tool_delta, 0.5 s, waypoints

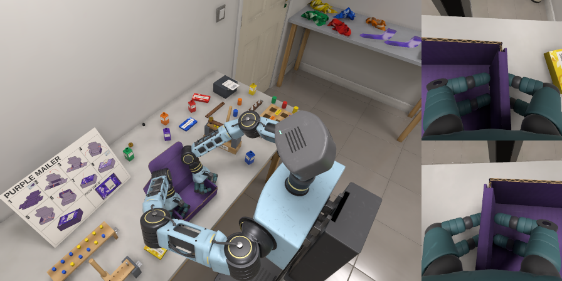R 22 1110 664, 46 84 -28, -60 6 -80, 8, tips 19 -14 109, 19 11 107, -19 10 106, -19 -15 109. L -115 1110 508, 30 83 -47, -69 -15 -71, 9, tips 19 15 109, 19 -10 107, -19 -8 105, -19 14 109. Base. Camera 1117, 2 75 66, 100 -2 0

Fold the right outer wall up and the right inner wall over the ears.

R499499501497501501518t500491500i500510501m500510502r500491500 L500500502501501499518t500509500i500490501m500486502r500509500 B500500500
